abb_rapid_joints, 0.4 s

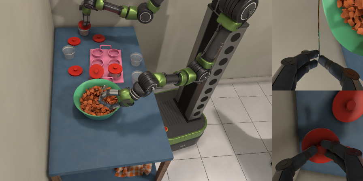R joints 20 25 80 -43 -83 -110, 607 -502 878, 10 -13 -99, 1 99 -13, 9, tips 0 -9 144, 12 15 145, -12 20 146. L joints 11 7 102 5 -65 -41, 699 262 958, 94 -29 -19, -5 43 -90, 0, tips 0 9 144, 12 -5 146, -12 -5 146. Torso joints 618. Base. Camera 886 944 1839, -31 -59 -75, -93 35 11
T_ROB_R: MoveAbsJ [19.8,25.3,80.0,-42.7,-82.6,-110.3], vmax, fine, tool0;
T_ROB_R: g_MoveTo 9.5;
T_ROB_R: Set_thumb [0.0,-9.0,144.0];
T_ROB_R: Set_index [11.5,14.9,145.4];
T_ROB_R: Set_middle [-11.5,20.2,145.8];
T_ROB_L: MoveAbsJ [10.6,6.6,102.1,4.8,-65.4,-40.9], vmax, fine, tool0;
T_ROB_L: g_MoveTo 0.0;
T_ROB_L: Set_thumb [0.0,8.5,143.9];
T_ROB_L: Set_index [11.5,-4.9,145.6];
T_ROB_L: Set_middle [-11.5,-5.5,145.6];
Set_torso [618.1];
Set_base [0.0,0.0,0.0];

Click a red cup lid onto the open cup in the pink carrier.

T_ROB_R: MoveAbsJ [20.1,25.9,77.6,-42.8,-80.9,-109.2], vmax, fine, tool0;
T_ROB_R: g_MoveTo 0.0;
T_ROB_R: Set_thumb [0.0,7.2,136.5];
T_ROB_R: Set_index [11.5,1.4,140.3];
T_ROB_R: Set_middle [-11.5,1.4,138.7];
T_ROB_L: MoveAbsJ [10.6,6.7,102.1,4.8,-65.5,-40.9], vmax, fine, tool0;
T_ROB_L: Set_thumb [0.0,-16.3,129.0];
T_ROB_L: Set_index [11.5,15.5,134.2];
T_ROB_L: Set_middle [-11.5,19.5,130.6];
